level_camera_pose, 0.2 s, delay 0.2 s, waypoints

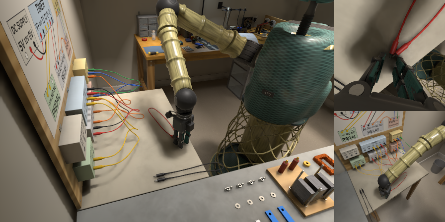R 83 657 639, 0 100 0, 71 0 70, 30. Base. Camera 676, 2 61 80, 100 -3 0
R521664410500600500571500570030 B500500500

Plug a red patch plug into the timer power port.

R521663410500600500571500570056
